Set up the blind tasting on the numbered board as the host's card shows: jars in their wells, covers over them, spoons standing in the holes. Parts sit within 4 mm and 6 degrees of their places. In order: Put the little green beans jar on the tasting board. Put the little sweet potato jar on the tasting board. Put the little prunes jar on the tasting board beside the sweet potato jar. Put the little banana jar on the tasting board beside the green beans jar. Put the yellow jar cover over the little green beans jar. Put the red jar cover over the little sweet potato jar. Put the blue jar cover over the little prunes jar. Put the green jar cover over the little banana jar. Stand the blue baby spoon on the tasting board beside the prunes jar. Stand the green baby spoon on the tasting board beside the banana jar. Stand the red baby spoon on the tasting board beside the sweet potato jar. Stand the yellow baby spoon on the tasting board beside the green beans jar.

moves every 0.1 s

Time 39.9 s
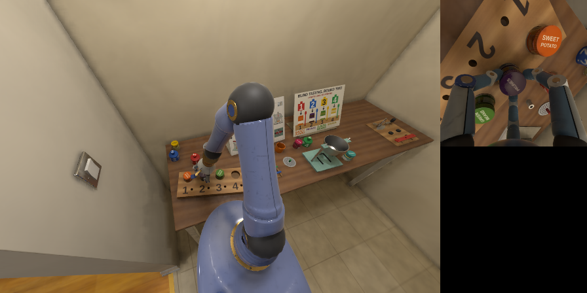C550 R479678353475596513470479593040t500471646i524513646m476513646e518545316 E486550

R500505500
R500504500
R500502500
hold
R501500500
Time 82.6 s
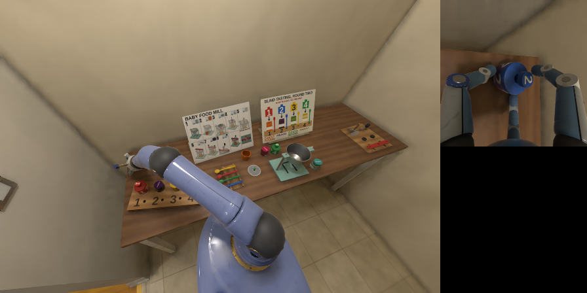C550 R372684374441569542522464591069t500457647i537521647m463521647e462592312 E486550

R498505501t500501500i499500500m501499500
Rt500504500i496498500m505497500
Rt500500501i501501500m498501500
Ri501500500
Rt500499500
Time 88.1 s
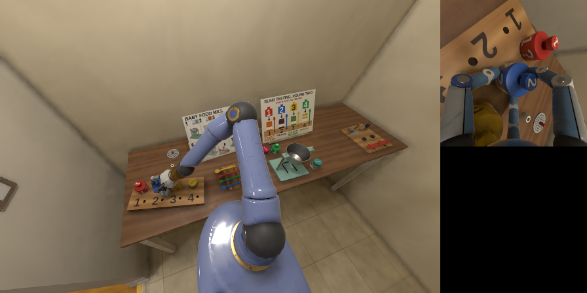C550 R423679337432574504469466589055t500464646i530517647m469518647e519572342 E486550

Rt500497500i503502500m498501500
Rt500496500i503502500m497502500
Ri504502500
Rm498501500
hold
hold
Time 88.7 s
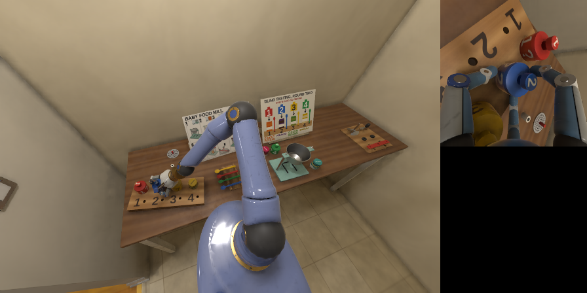C550 R423679337432573504469466589064t500460646i535520647m466520647e519572342 E486550

hold
R505489499t500496500i503502500m496502500
R509478499
R513472500m497502500
R517470502
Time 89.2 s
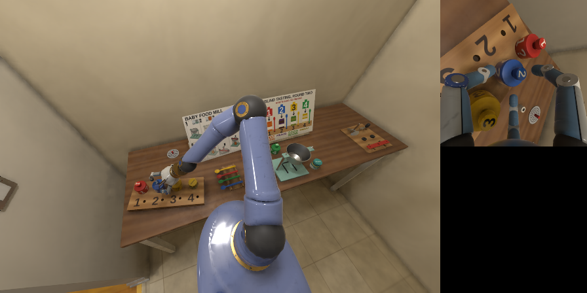C550 R428669337432574504469466589071t500456646i538522647m462522647e524565337 E486550

R528473508497504497500
R538479515494509495500
R544486518490515492500
R546493520488519489500
R546497521488522488500
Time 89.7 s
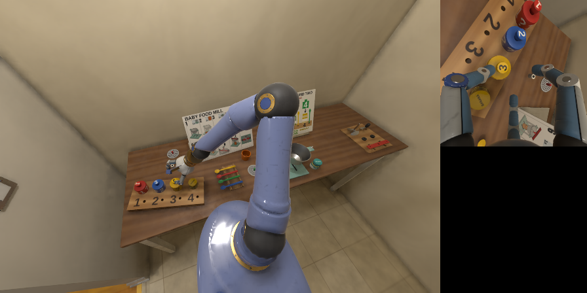C550 R451661346445583508489483598072t500456646i538522647m462522647e534548323 E486550

R547498522488524487500
R548499521489525487500
R548500521491526487500
R548501521492526488500
R548501522493527488500
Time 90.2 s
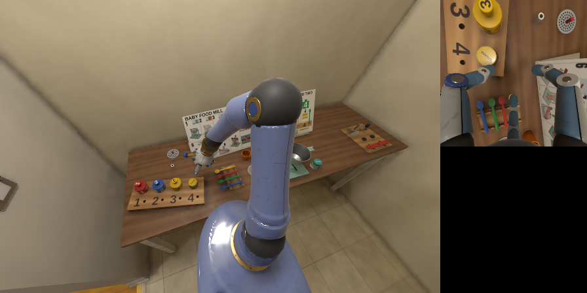C550 R478661357468594512535500594072t500456646i538522647m462522647e527539308 E486550

R548501522495527487500
R548501521497527487500
R548502521498528488500
R548502522499528488500
R548502522501527488500
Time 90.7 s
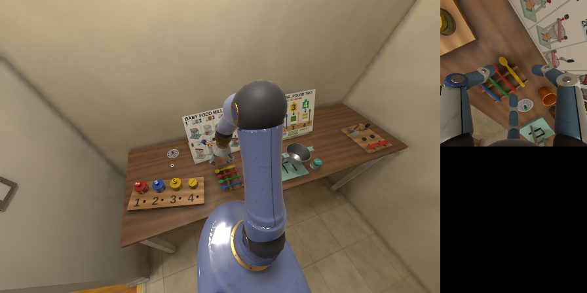C550 R505662369495599516576493564072t500456646i538522647m462522647e520539306 E486550

R548501521502527488500
R548501521504528489500
R549502522505528489500
R549502522506527489500
R548502522508527489500
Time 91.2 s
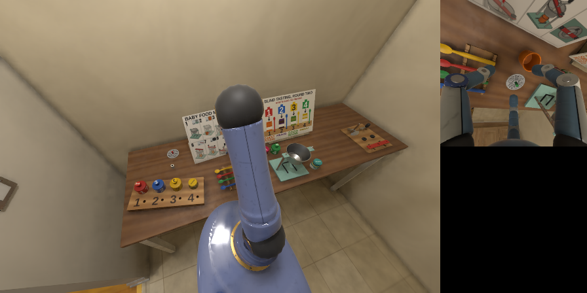C550 R532663380522596519595475517072t500456646i538522647m462522647e512544312 E486550

R548502522509526489500
R548502522510526489500
R548502522512525489500
R548502522514525489500
R548502522515524489500e480533523
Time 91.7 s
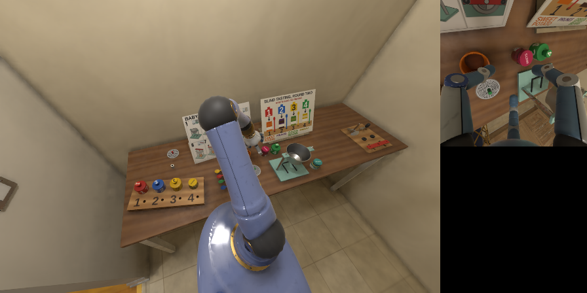C550 R560664392547586520585461464072t500456646i538522647m462522647e501556323 E486550

R548502522515523489500e484537525
R549502522516522489500
R546503521516519490500
R538507517512513493500
R530512513508507495500
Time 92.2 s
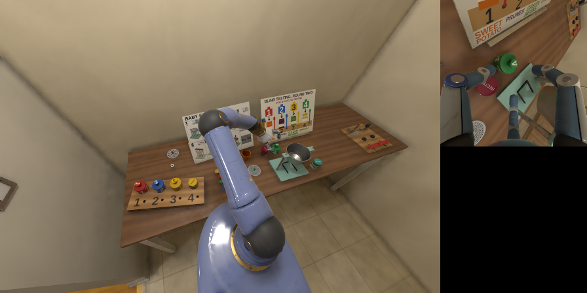C550 R584666402566573519561464429072t500456646i538522647m462522647e497576336 E486550

R520515508504503497500
R510515504502501498500
R504509502
hold
R500500500
hold
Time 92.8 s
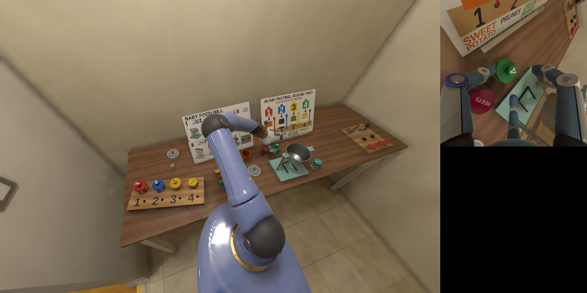C550 R588671404568571520559464427072t500456646i538522647m462522647e499583341 E486550

R500501500
R501507501
R503514503
R505520503
R507523503
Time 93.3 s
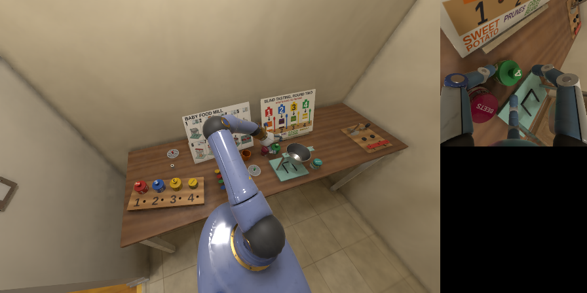C550 R589676405568571520559464427072t500456646i538522647m462522647e500588343 E486550

R508521502
R506517502t500503500i498499500m502499500
R505513501t500502500i497498500m503498500
R504510501t500505499i494496499m506496499
R502505501t500501500i499500500m501500500
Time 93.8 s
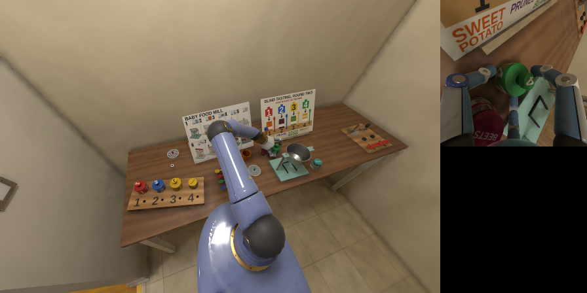C550 R592686406568571520559464427066t500459646i535520646m465520646e502595346 E486550

Rt500504499i496498499m504498499
Rt500500501i501501501m499500501
Ri501500500
Rt500501501i499499501m501499501
Rt500508500i493496500m507496500
Rt500512500i490494500m511494500
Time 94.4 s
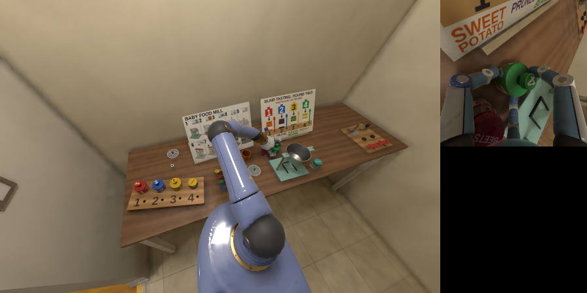C550 R592686406568571520559464427056t500464647i531518647m469518647e503595346 E486550

Rt500513500i489494500m511494500
Rt500502499i498499499m503498499
Rt500504497i494496497m506495496
Ri494496497m507494496
Ri494497498
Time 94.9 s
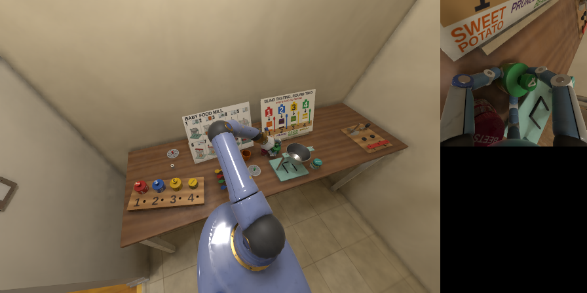C550 R593686406568571520559464427052t500466646i529516647m470517647e503595346 E486550

R500500500t500505499m506496498
hold
hold
R500489500
R499476500
R492465499
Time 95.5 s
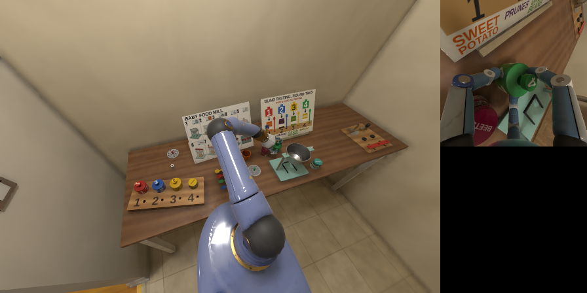C550 R592679406568571520559464427053t500466647i529517647m470517647e502591345 E486550

R483461499
R473466497e482475482
R465474497e477483481
R459481497e473490480
R455487496e472494480
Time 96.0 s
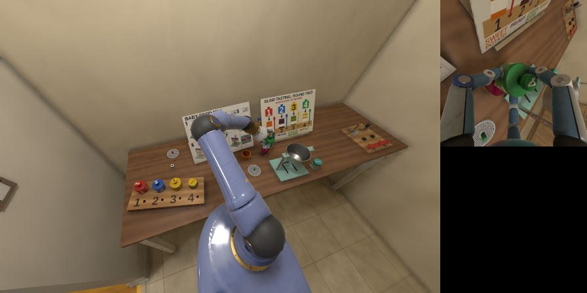C550 R574664404567571521559465428052t500466647i529517647m470517647e491579335 E486550

R457492496
R461497496
R470499497
R481499499
R491499500
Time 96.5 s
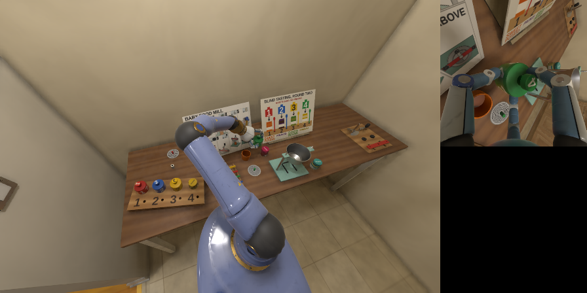C550 R557663403568571520559465427052t500466647i529517647m470517647e481580327 E486550

hold
hold
hold
B498501500
B491503500
B481507500
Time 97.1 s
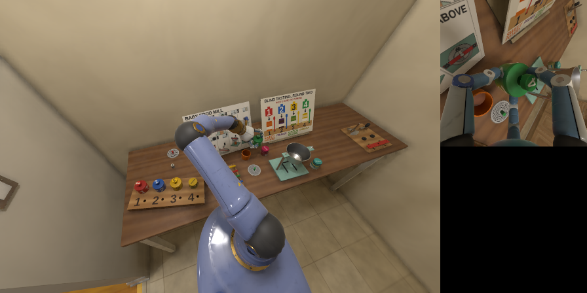C550 R557663402568571520559464427052t500466647i529517647m470517647e480580326 E486550

B472511500
B465515500
B458517500
B453519500
B451520500
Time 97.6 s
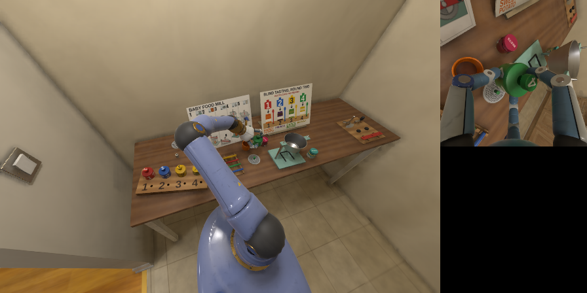C550 R557663402568571520559464427052t500466647i529517647m470517647e480580327 E486550

B451520500
B453519500
B457517500
B463515500
B471512500
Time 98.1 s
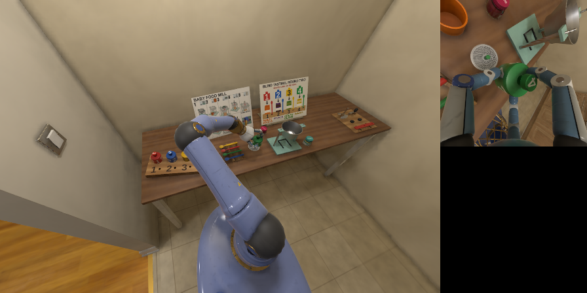C550 R557663403568571520559465427052t500466647i529517647m470517647e480580327 E486550

B480508500
B489504500
hold
hold
hold
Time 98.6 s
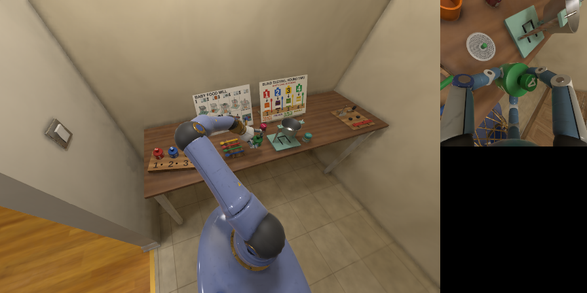C550 R557663402568571520559464427052t500466647i529517647m470517647e480580327 E486550

hold
R488499499500498500500
R475499498500495500500
R467498495500489500500
R464498495499484500500
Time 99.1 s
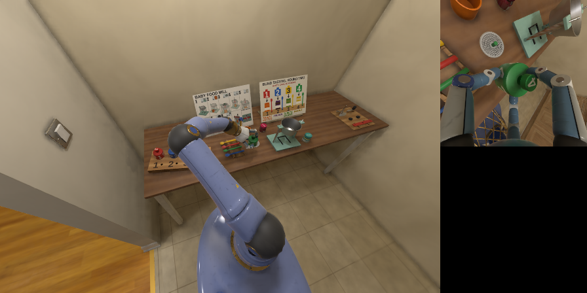C550 R548663402566571526565464433052t500466647i529517647m470517647e476578321 E486550

R464497495499482501500
R464498496499482501500m506495499
R464498496500482501500
R465498496500482501500
R465498496499481500500
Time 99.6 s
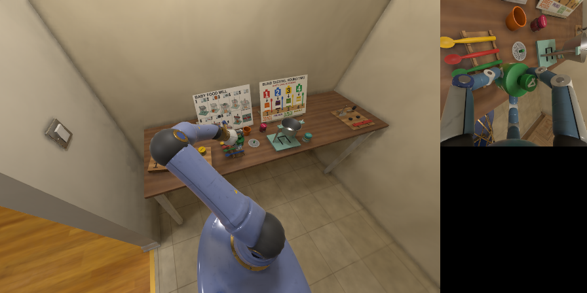C550 R527661400552572547585465460052t500466647i529517647m469517647e471570308 E486550

R465498496499482500500
R465498496499482501500
R465498496499482501500
R465498496500481501500
R465498497500481501500
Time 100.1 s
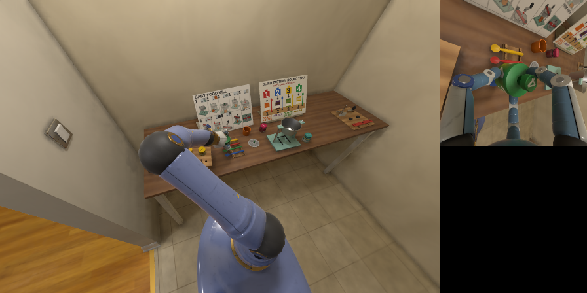C550 R506660398532572561593465493052t500466647i529517646m469517647e472563299 E486550

R465498497499482501500
R465498497499482501500
R465499496499481501500
R465499496499482501500
R467499497500483501500
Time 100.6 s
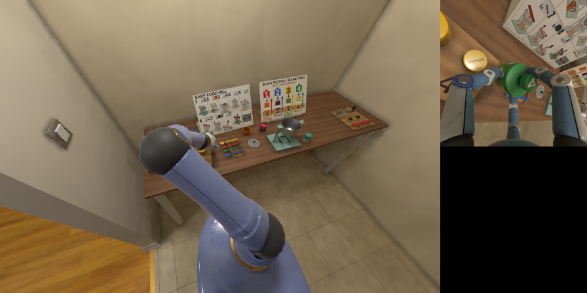C550 R486660396509573567590465526052t500466647i529517646m469517647e476557296 E486550

R469500498500483501500
R475505498499486501500
R482510499499490501500e500503507
R491514499500494500500e494509507
R498516499500497500500e494509507
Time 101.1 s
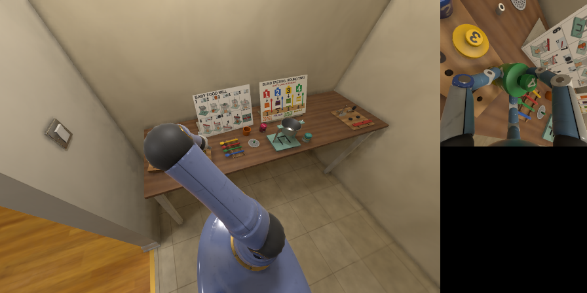C550 R473664395493574567582466545052t500466647i529517646m469517647e477557298 E486550

R501511500e497506506
R501503500500499501500e500502502
hold
hold
R500503498499500499500
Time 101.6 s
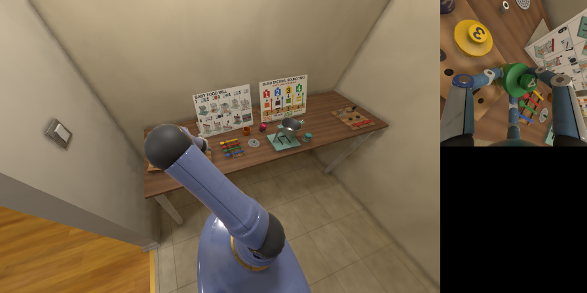C550 R473666395492574567582466547052t500466647i529517646m469517647e476558300 E486550

R499508496499500498500
R499514497
R499518499500500499500i496497499m507496498
R500518500
R500517500
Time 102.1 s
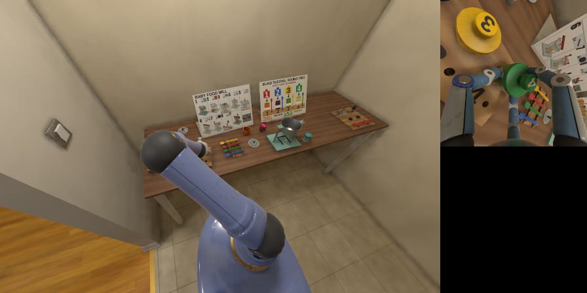C550 R473674394494574566581465547052t500466647i529516647m470517647e471564301 E486550

R501513500
R501508500
hold
hold
hold
R500500500t500503499i498499499m503498499
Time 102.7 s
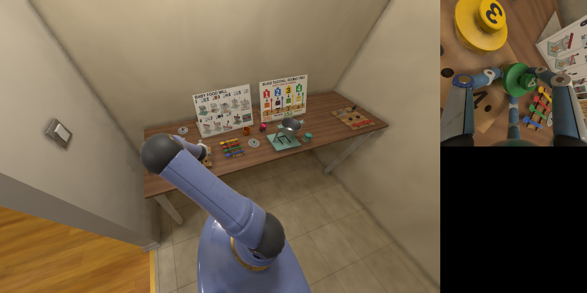C550 R473678394493574566581465547052t500466647i529516647m470517647e469568302 E486550

Rt500501500i499500500m501500500
Rt500499500i501500500m499500500
Rt500498500i502501500m498501500
Rt500497500i502501500m498501500
Rt500497500i503502500m498501500
Rt500497500i503502500m497502500
